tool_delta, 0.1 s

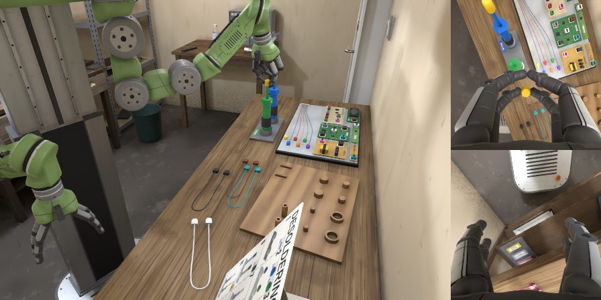R -414 586 556, 0 100 0, 78 0 63, 126, tips 18 -74 147, 18 74 147, -18 74 147, -18 -74 147. L 154 359 1108, 23 94 25, 75 0 -67, 0, tips 18 9 144, 18 -6 143, -18 -14 146, -18 15 146. Base. Camera 1427, -1 51 86, 100 3 0

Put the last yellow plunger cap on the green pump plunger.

R500500500 L505495499501501499500t500496498i500507497m500515493r500485493 B500500500
